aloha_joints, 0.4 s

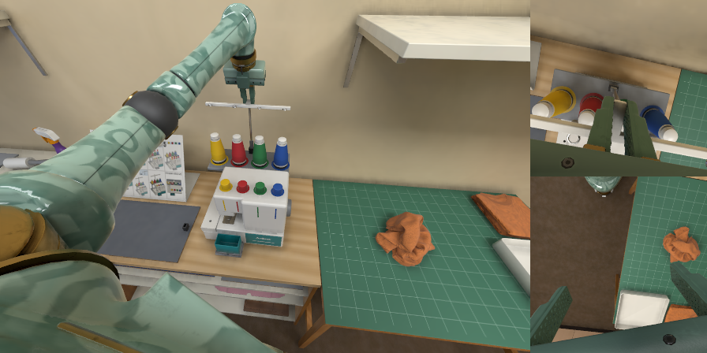R joints 159 55 -119 101 -107 143 -149, 339 -321 659, 1 0 -100, 70 71 0, 110. L joints 83 35 -46 57 96 -127 -103, 624 398 453, 26 11 -96, 39 -92 0, 13. Torso joints 450. Base. Head 30 45. Camera 104 40 731, 62 35 -70, 50 -87 0
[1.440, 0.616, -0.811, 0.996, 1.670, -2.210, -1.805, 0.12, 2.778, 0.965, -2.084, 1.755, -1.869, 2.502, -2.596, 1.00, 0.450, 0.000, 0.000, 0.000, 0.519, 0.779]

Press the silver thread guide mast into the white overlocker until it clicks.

[1.449, 0.613, -0.812, 0.993, 1.682, -2.226, -1.796, 0.48, 2.780, 0.966, -2.086, 1.756, -1.870, 2.504, -2.598, 1.00, 0.451, 0.000, 0.000, 0.000, 0.518, 0.778]
